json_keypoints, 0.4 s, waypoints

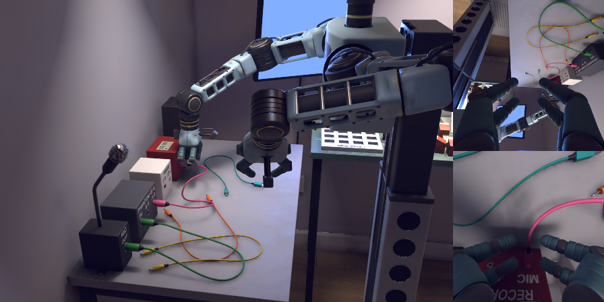R 533 -151 52, 2 0 -100, -3 100 0, 29, tips 19 -23 109, 19 23 109, -19 22 109, -19 -23 109. L 248 313 294, 11 -66 -74, 99 17 0, 31, tips 19 24 131, 19 -23 131, -19 -23 131, -19 24 131. Base. Camera 162 1184 717, 17 -90 -41, -98 -18 -2
{"right": {"points": [531.1, -150.7, 171.9, 533.6, -175.5, 51.9, 532.3, -126.0, 51.9], "thumb": [18.6, -22.8, 109.0], "index": [18.6, 22.9, 109.1], "middle": [-18.6, 22.5, 108.8], "ring": [-18.6, -22.7, 109.1]}, "left": {"points": [235.1, 392.7, 383.4, 273.5, 317.7, 294.2, 223.4, 309.3, 294.2], "thumb": [18.6, 23.5, 130.8], "index": [18.6, -23.4, 130.8], "middle": [-18.6, -23.2, 130.7], "ring": [-18.6, 23.5, 131.0]}, "base": [0.0, 0.0, 0.000]}

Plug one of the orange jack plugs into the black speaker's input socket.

{"right": {"points": [506.6, -132.7, 249.2, 511.3, -155.3, 129.1, 507.9, -107.6, 129.5], "thumb": [18.6, -22.6, 109.0], "index": [18.6, 21.8, 109.1], "middle": [-18.6, 22.0, 108.5], "ring": [-18.6, -22.2, 108.7]}, "left": {"points": [234.6, 392.4, 383.6, 273.1, 317.6, 294.4, 223.1, 309.2, 294.2], "thumb": [18.5, 23.5, 130.8], "index": [18.6, -24.2, 130.7], "middle": [-18.6, -24.0, 130.7], "ring": [-18.6, 24.3, 130.7]}, "base": [0.1, 0.0, 0.000]}
